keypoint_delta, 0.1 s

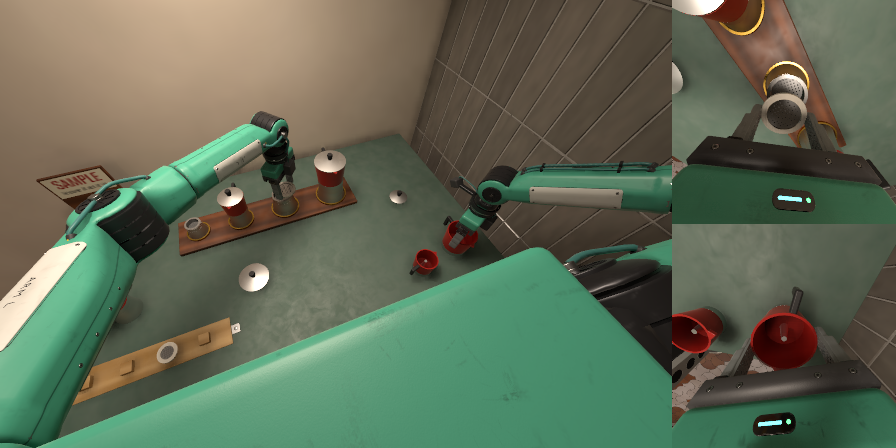R 375 648 413, -1 100 0, 70 1 72, 87. L -161 596 552, 1 100 0, 34 -1 94, 64. Base. Camera 719, 0 82 57, 100 0 0

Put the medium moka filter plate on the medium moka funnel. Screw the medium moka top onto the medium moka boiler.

R500500500507500507493500493 L487515506496501491502501508 B500500500
